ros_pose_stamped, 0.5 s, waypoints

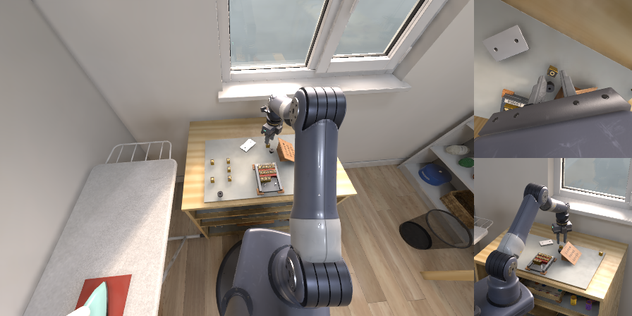R 611 158 68, -1 0 -100, 88 -48 0, 30. Base. Head 15 55. Camera 11 173 724, 55 15 -82, 26 -97 0
pose: {position: {x: 0.6107, y: 0.1583, z: 0.0675}, orientation: {x: -0.860, y: -0.511, z: 0.003, w: 0.001}}
gripper: {position: 0.0302}
base: {forward: 0.0000, left: 0.0000, turn_left: 0.000}
head: {pan: 0.260, tilt: 0.958}

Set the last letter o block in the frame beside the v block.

pose: {position: {x: 0.6125, y: 0.1598, z: 0.0610}, orientation: {x: -0.987, y: -0.158, z: 0.001, w: 0.000}}
base: {forward: 0.0000, left: 0.0001, turn_left: 0.000}
